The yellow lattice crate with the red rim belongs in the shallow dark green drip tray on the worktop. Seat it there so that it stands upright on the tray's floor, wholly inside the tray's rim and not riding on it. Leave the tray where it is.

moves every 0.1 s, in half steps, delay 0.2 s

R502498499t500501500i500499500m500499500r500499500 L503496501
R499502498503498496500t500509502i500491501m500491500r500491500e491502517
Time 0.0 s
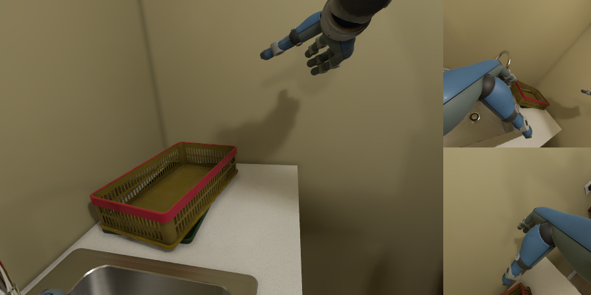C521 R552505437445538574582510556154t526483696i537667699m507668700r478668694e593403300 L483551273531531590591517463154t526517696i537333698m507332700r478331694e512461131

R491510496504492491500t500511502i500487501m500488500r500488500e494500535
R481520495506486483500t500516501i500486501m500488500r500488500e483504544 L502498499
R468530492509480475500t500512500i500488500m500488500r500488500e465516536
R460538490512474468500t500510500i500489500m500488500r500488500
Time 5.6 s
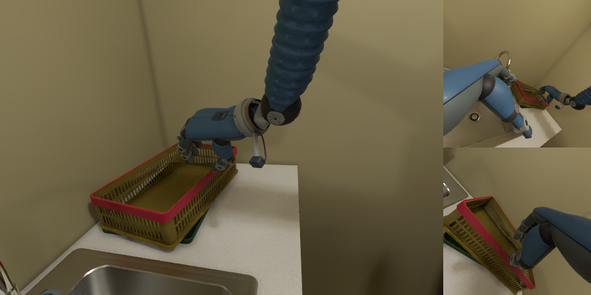C521 R482574416480581555411461525051t527536698i537613699m507612699r478614694e550442318 L483551273531531590591517463154t526517696i537333698m507332700r478331694e512461130

R510574517t500503500i500497500m500496500r500495500
R510562515t500503500i500497500m500496500r500495500
R509550511t500503500i500497500m500496500r500495500
R507538508t499503500i500497500m500496500r500495500
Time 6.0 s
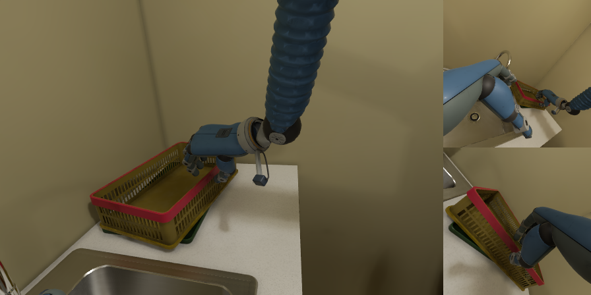C521 R483586419480581555411461525044t527539698i537609699m507608699r478608694e545451324 L483551273531531590591517463154t526517696i537333698m507332700r478331694e513461130

R506530506t499504500i500497500m500496500r500495500
R505520504i500497500m500496500r500495500
R504514503t500504500i500497500m500496500r500495500
R504508503t500504500i500496500m500496500r500495500
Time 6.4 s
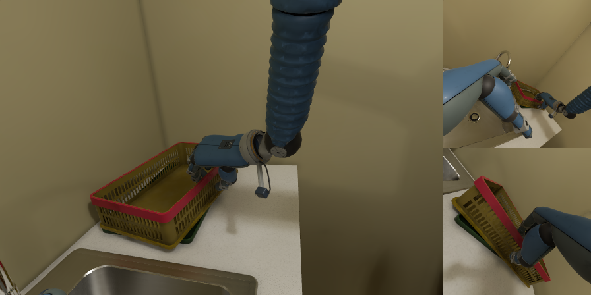C521 R484594420480581555411461525036t526542698i537606699m507603699r478602694e543458327 L483551273531531590591517463154t526517696i537333698m507332700r478331694e513461130

R503506501t500504500m500496500r500495500
Rt500504500i500496500m500496500r500495500
R504502500t500504500i500496500m500496500r500495500
R503500501t500504500m500496500r500495500
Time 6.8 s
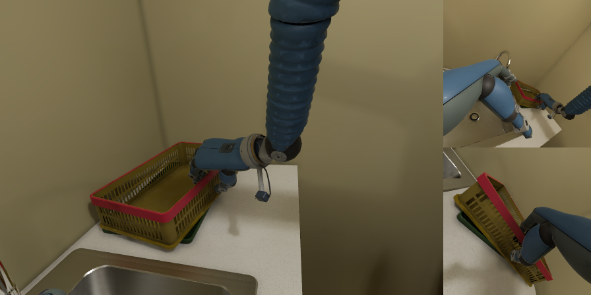C521 R484596421480581555411461525027t526547698i537602699m507598699r478596694e542460328 L483551273531531590591517463154t526517696i537333698m507332700r478331694e513461130

R503500501t500504500i500496500m500496500r500495500
R503500501t500504500i500496500m500495500r500495500
Rt500504500i500496500m500495500r500495500
Rt500504500i500496500m500495500r500500499
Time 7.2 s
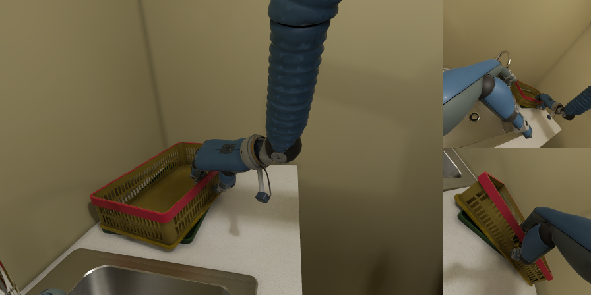C521 R484597421480581555411461525017t527552698i537597699m507593699r478590694e542460328 L483551273531531590591517463154t526517696i537333698m507332700r478331694e513461130

Rt500504500i500496500m500495500r500501499
Rt500499500i500496500m500496500
Ri500496500
Ri500496500m499500500
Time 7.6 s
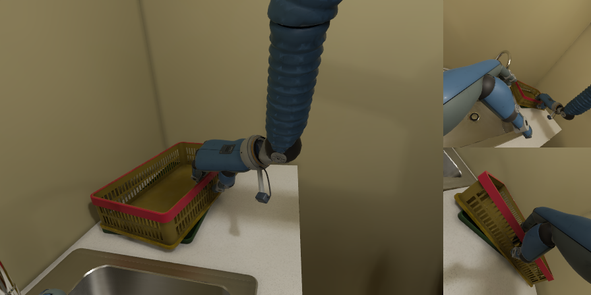C521 R484597421480581555411461525008t527556698i537592699m507587699r478589694e542460328 L483551273531531590591517463154t526517696i537333698m507332700r478331694e513461130

Ri500496500m500501500
R504488500i500495500
R503478501t500505499i500499499m500498499
R503466505500498500500t501514496i500495497m500495498r500499500
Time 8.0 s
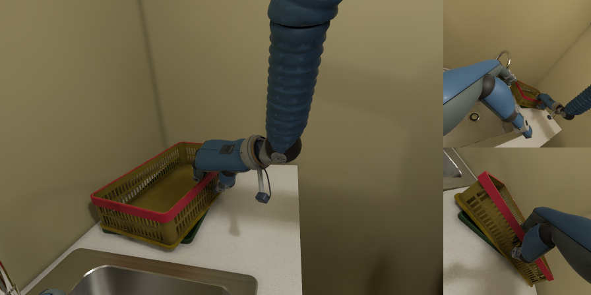C521 R484597421480581555411461525006t527554698i537588700m507586700r478589693e542460328 L483551273531531590591517463154t526517696i537333698m507332700r478331694e513461130

R501460511500496500500t502522494i500491496m500492497r500498499
R501464522500492500500t502522493i500490496m501492497r500497499
R501474531498490501500
R500482541499486503500m501492496
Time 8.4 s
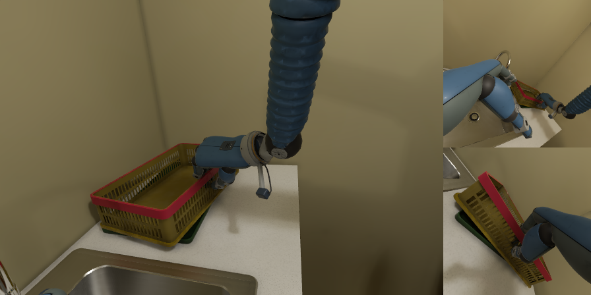C521 R485594422480581555411461524000t527558697i537584698m507585700r478589694e543458328 L483551273531531590591517463154t526517696i537333698m507332700r478331694e513461130

R500488546500484504500r501496498
R503492546500484504500
R503492542502484503500
R503494537502488503500
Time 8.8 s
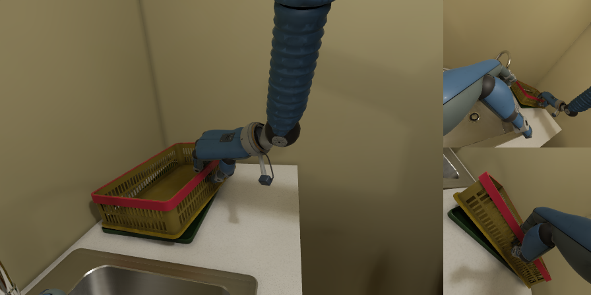C521 R484591427477582553409463519000t527559697i537584698m507585700r478589694e546455337 L483551273531531590591517463154t526517696i537333698m507332700r478331694e513461130

R502492529502490503500
R502492520500492504500
R502492512
hold
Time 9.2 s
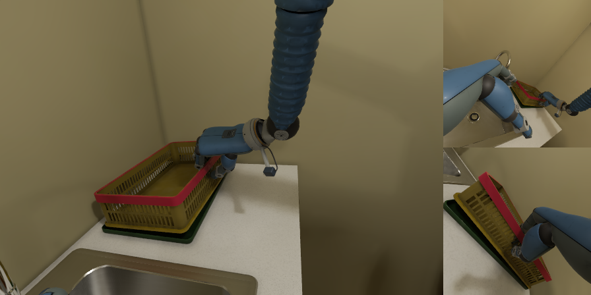C521 R484591433473582551408463512000t527559697i537584698m507584700r478589693e548455346 L483551273531531590591517463154t526517696i537333698m507332700r478331694e513461130

R502494503503498505500
R502494499503500505500
hold
hold
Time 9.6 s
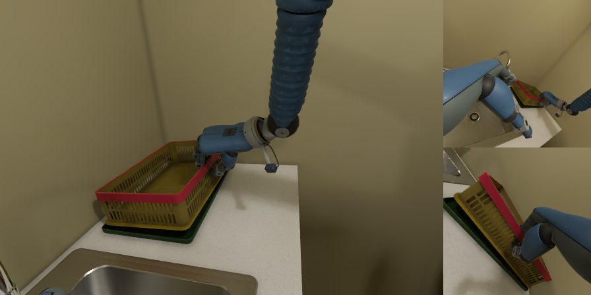C521 R484591435472582550408462510000t527559697i537584698m507584700r478589693e549455349 L483551273531531590591517463154t526517696i537333698m507332700r478331694e513461130

hold
hold
hold
hold
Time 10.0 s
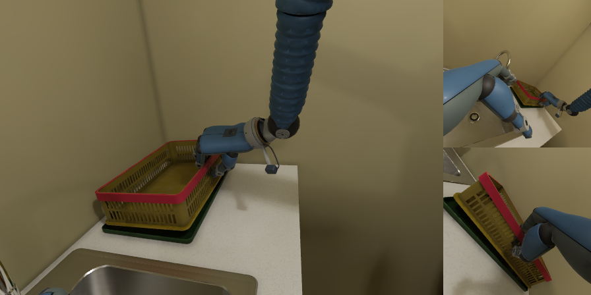C521 R484591435471582550408462509000t527559697i537584698m507584700r478589693e549456349 L483551273531531590591517463154t526517696i537333698m507332700r478331694e513461130

R501492497
R500490496
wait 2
R503494496500500504500
R503494498
hold
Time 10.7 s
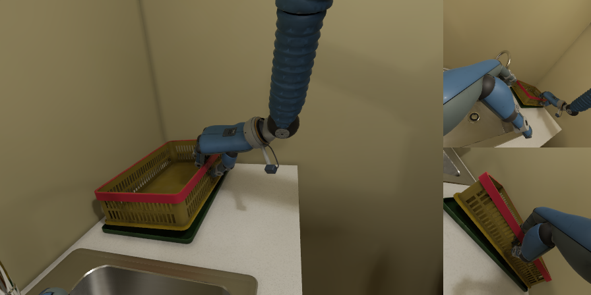C521 R484591435471582550408462509000t527559697i537584698m507584700r478589693e549455348 L483551273531531590591517463154t526517696i537333698m507332700r478331694e513461130

hold
R503494498503500505500
R503492496i499492497
R504492495504500507500
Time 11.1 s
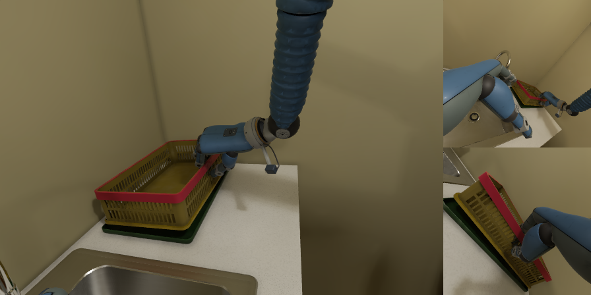C521 R484591435471582550408461509000t527559697i537584698m507584700r478589693e549455349 L483551273531531590591517463154t526517696i537333698m507332700r478331694e513461130

R504492495504500507500
R506492494505500509500
R506492494507500508500
R504492495507498508500
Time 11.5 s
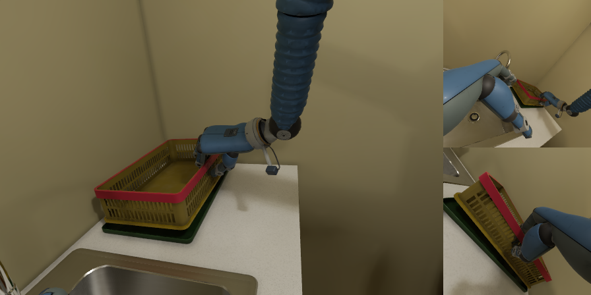C521 R484590435469580551409460509000t527559697i537584698m507584700r478589693e549456349 L483551273531531590591517463154t526517696i537333698m507332700r478331694e513461130

R503492498
R501492502503496505500
hold
R499492503
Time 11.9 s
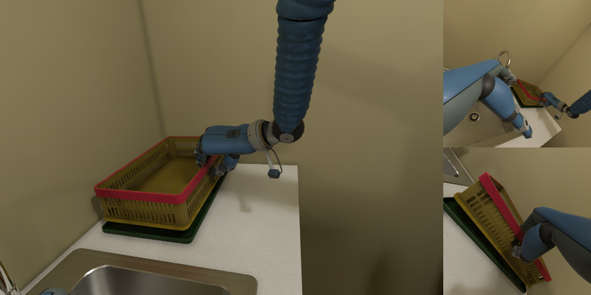C521 R484590435467578553410457507000t527559697i537584698m507584700r478589693e548457348 L483551273531531590591517463154t526517696i537333698m507332700r478331694e513461130

hold
hold
Rm501491495
hold
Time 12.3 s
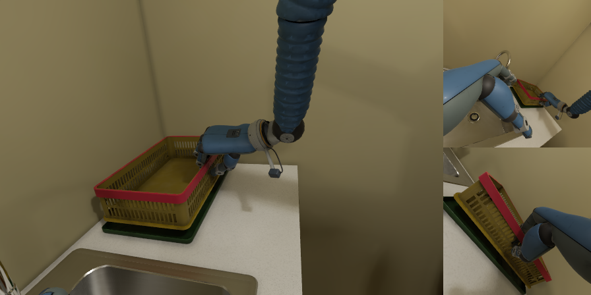C521 R484590435466578553410457506000t527559697i537584698m507584700r478589693e548458349 L483551273531531590591517463154t526517696i537333698m507332700r478331694e513461130

hold
R503502496e488522495
R503510496e486528496
R500518496e485534497
R501522497e486532499
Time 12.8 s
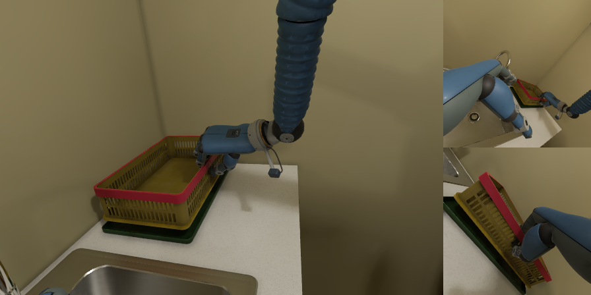C521 R484590435466578553410457506000t527559697i537584698m508584699r478589693e548458349 L483551273531531590591517463154t526517696i537333698m507332700r478331694e513461130

R501522497501500502500e488532502
R503522496e489532504
R503520496e490530506
R501516497502500503500e490528503
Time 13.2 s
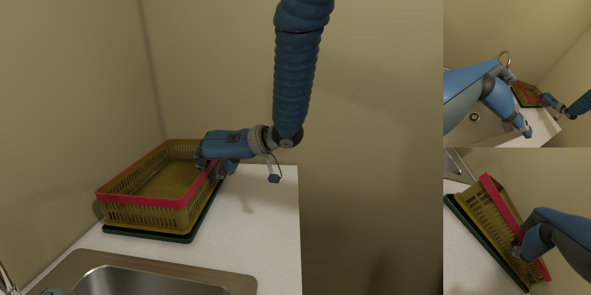C521 R484594435467578553410457506000t527559697i537584698m508584699r478589693e547461349 L483551273531531590591517463154t526517696i537333698m507332700r478331694e513461130

R501516497e490532508
R502514499
R503510498
hold
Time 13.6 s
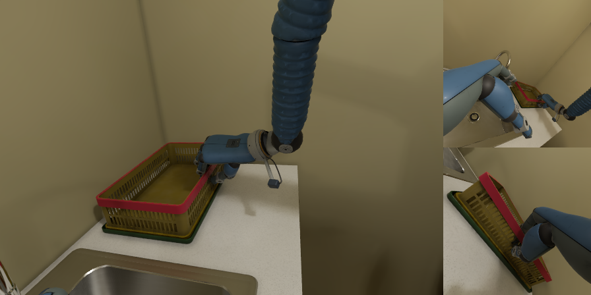C521 R483598435467578553410457506000t527559697i537584698m508584699r478589693e546464349 L483551273531531590591517463154t526517696i537333698m507332700r478331694e513461130

hold
hold
R501496497500500500500t501510497i500496499m500495498r500498499
R502494499t500499500i500499500m500499500r500500501
Rt500498500i500501500m500502500r500502500
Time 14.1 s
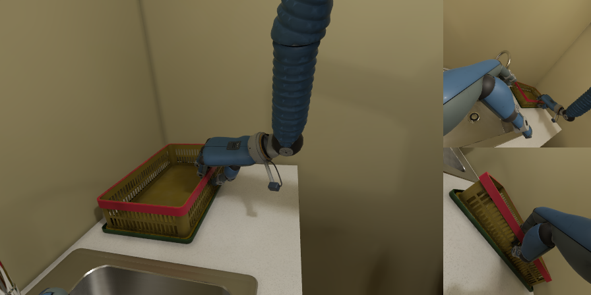C521 R484599435467578553410457506000t527559697i537584698m508584699r478589693e545466350 L483551273531531590591517463154t526517696i537333698m507332700r478331694e513461130

R503492498t500497500i500503500m500503500r500503500
R503488498t500497500i500504500m500504500r500504499
R503480496t500492500i500509500m500512500r500509500
R502464492t500484501i500519501m500518500r500511500
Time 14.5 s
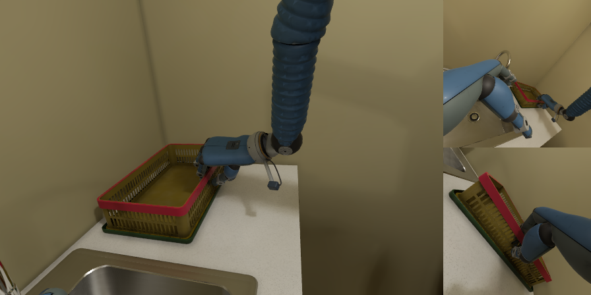C521 R483599435467578553410458506004t527556697i537586698m508586700r478591693e545466350 L483551273531531590591517463154t526517696i537333698m507332700r478331694e512461130

R501444486t500477500m500525500r500519500
R501416477t499475501i500521501m500526500r500524500
R503394469t500485500i500520501m500516500
R512378459t500494500i500516500m500510500r500512500
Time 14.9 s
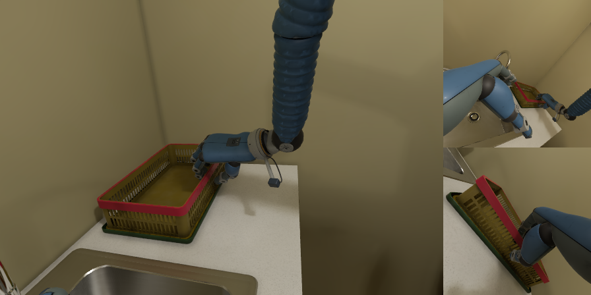C521 R484595434466578553410457506037t527541698i537603699m508605700r478603693e546462349 L483551273531531590591517463154t526517696i537333698m507332700r478331694e512461130

R526372451
R546376447
R559386446
R562406454
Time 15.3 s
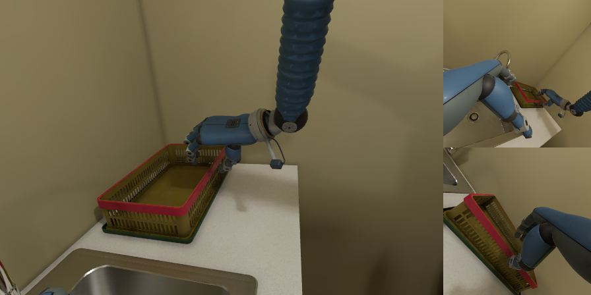C521 R485579429466578553410457506070t527527698i537622700m508623700r478623693e551447341 L483551273531531590591517462154t526517696i537333698m507332700r478331694e512461130

R550428463
R534456479
hold
R507492496
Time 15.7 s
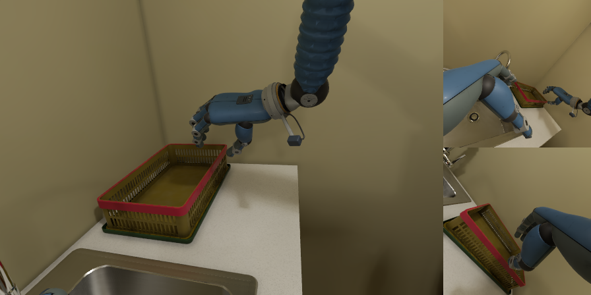C521 R493563422466577553410457506071t527526698i537623699m508623700r478624693e559433333 L483550273531531590591517462154t526517696i537333698m507332700r478331694e512461130

hold
hold
hold
hold
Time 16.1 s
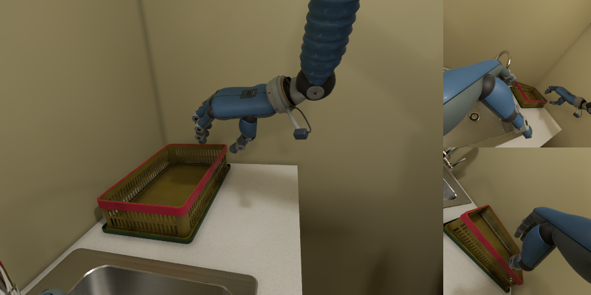C521 R495560421467578553410457506071t527526698i537623699m508623700r478624693e561430332 L483551273531531590591517463154t526517696i537333698m507332700r478331694e512461131

hold
R503498498
hold
hold
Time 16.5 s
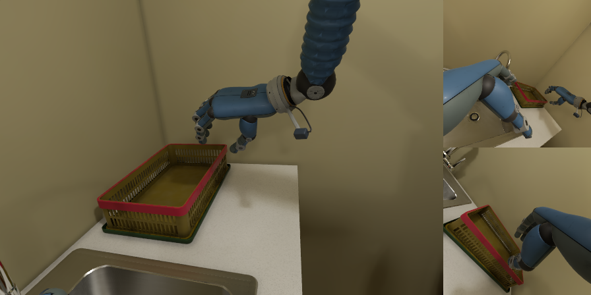C521 R495560420467578553410457506071t527526698i537623699m508623700r478624693e561430332 L483551273531531590591517463154t526517696i537333698m507332700r478331694e512461130

hold
hold
hold
hold
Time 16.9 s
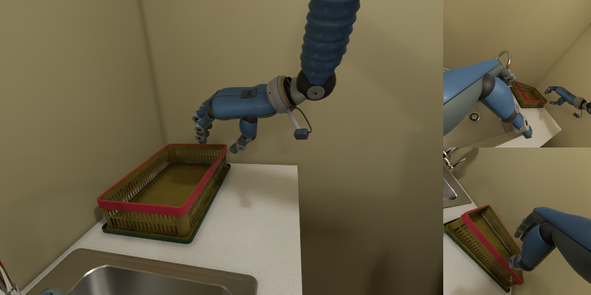C521 R495561420467578553410457506071t527526698i537623699m508623700r478624693e561430332 L483551273531531590591517463154t526517696i537333698m507332700r478331694e512461130

hold
hold
hold
hold
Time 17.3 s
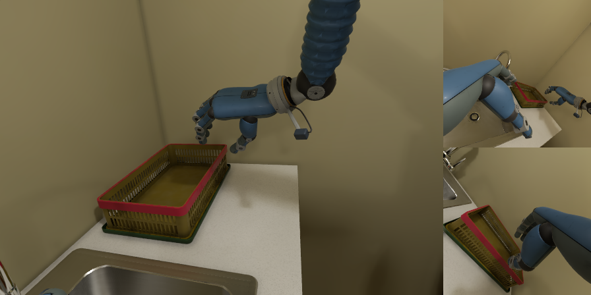C521 R495561420467578553410457506071t527526698i537623699m508623700r478624693e561430332 L483551273531531590591517463154t526517696i537333698m507332700r478331694e512461130

done
